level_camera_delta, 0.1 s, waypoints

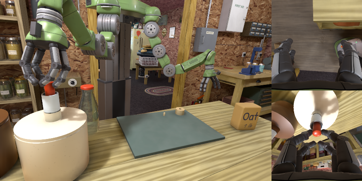R -234 112 388, -4 95 -32, 99 0 -13, 20, tips 19 -17 147, 18 19 147, -18 10 145, -18 -11 145. L 589 327 1132, 15 98 -14, -92 9 -39, 126, tips 18 74 147, 18 -74 147, -18 -74 147, -18 74 147. Base. Camera 396, 1 31 95, 100 -4 0

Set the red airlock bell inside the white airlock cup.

R500515500501500499484t500503499i500496499m500502501r500496501 L500500500500500500500 B500500500
